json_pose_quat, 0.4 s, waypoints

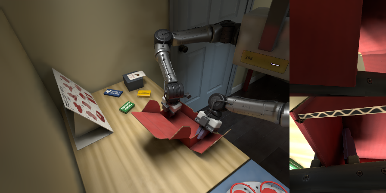R 531 -232 31, -2 -22 -98, 9 97 -22, 19. L 560 -20 46, 61 -7 -79, 9 100 -1, 3. Base. Camera 1030 241 694, -47 -63 -62, -75 65 -10
{"right": {"position": [0.531, -0.232, 0.031], "rotation": [0.004, -0.046, -0.993, 0.110], "gripper": 0.019}, "left": {"position": [0.560, -0.020, 0.046], "rotation": [0.321, 0.042, 0.946, -0.021], "gripper": 0.003}, "base": [0.000, 0.000, 0.000]}

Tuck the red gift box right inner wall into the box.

{"right": {"position": [0.530, -0.233, 0.022], "rotation": [0.005, -0.045, -0.995, 0.094], "gripper": 0.015}, "left": {"position": [0.561, -0.019, 0.047], "rotation": [0.324, 0.044, 0.945, -0.021], "gripper": 0.000}, "base": [0.000, 0.000, -0.001]}
